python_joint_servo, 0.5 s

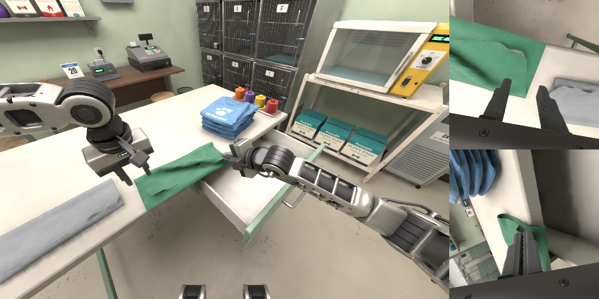R joints 39 33 -58 113 -150 50 115, 493 -7 865, 61 58 -54, -39 -38 -84, 2. L joints 105 59 -103 127 90 -87 109, 363 226 927, 8 6 -100, -66 75 0, 37. Torso joints 364. Base. Head 0 43. Camera 123 0 1242, 73 0 -68, 0 -100 0
right.servo_j([0.686, 0.581, -1.009, 1.966, -2.614, 0.865, 2.001])
right.gripper.move(0.002)
left.servo_j([1.829, 1.035, -1.799, 2.215, 1.577, -1.517, 1.895])
left.gripper.move(0.037)
torso.move(0.364)
base.move(0.000, 0.000, 0.000)
head.move(-0.001, 0.749)

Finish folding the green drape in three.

right.servo_j([0.689, 0.607, -1.001, 1.953, -2.580, 0.838, 1.977])
right.gripper.move(0.000)
head.move(0.000, 0.747)
